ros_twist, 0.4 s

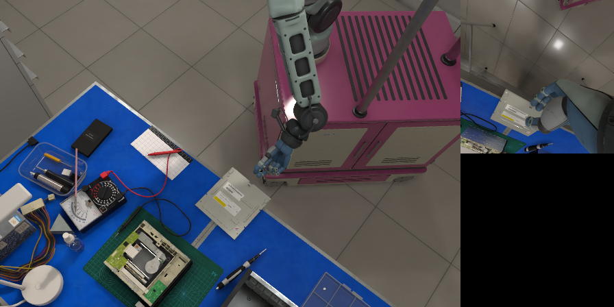R 502 489 42, 79 60 -13, -18 2 -98, 19, tips 13 24 104, 20 56 105, 5 55 105, -8 33 55, -18 33 50. Camera 679 962 1098, -8 -45 -89, -100 7 6

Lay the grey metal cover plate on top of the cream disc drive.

twist: {linear: {x: 0.005, y: 0.008, z: -0.079}, angular: {x: -0.03, y: -0.41, z: 0.30}}
gripper: {position: 0.019}
thumb: {thumb_x: 0.000, thumb_y: 0.000, thumb_z: 0.000}
index: {index_x: 0.000, index_y: 0.000, index_z: 0.000}
middle: {middle_x: 0.000, middle_y: 0.000, middle_z: 0.000}
ring: {ring_x: 0.000, ring_y: 0.000, ring_z: 0.000}
little: {little_x: 0.000, little_y: 0.000, little_z: 0.000}
